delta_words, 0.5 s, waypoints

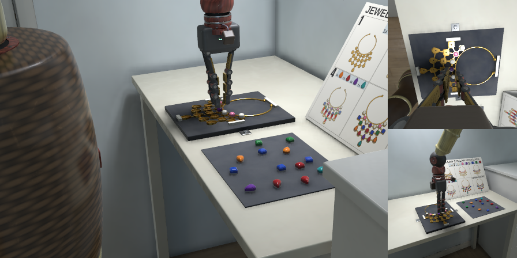R 43 410 1150, 0 100 0, 96 0 28, 15. Camera 1246, -2 39 92, 100 6 0

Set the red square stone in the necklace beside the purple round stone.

R right 89 up 11 near 182 cw 23 open 7
